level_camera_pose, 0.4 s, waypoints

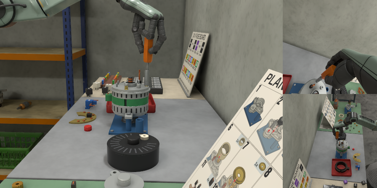R 21 67 852, 0 100 0, 93 0 -38, 18, tips 18 37 148, 32 76 151, 8 72 148, -13 50 68. Base. Camera 323, 0 25 97, 100 -2 0
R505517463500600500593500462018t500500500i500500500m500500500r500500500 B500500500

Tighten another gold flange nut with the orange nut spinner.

R506517463500600500559500419018t500499500i500501500m500501500r500501500
